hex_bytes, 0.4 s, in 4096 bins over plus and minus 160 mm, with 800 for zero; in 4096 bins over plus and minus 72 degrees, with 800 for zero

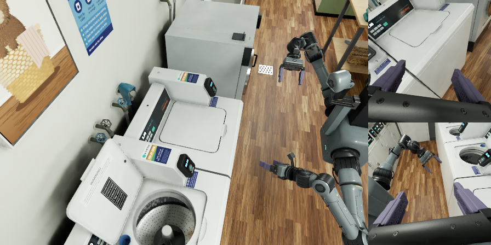R 554 854 1001, -20 52 -83, -98 -4 21, 94. L 429 1126 654, -49 52 69, 86 43 29, 94. Base. Camera 2236, -2 77 64, 100 2 0

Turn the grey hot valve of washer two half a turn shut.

84A8047D38008008000008407DB7D2800800800000800800800
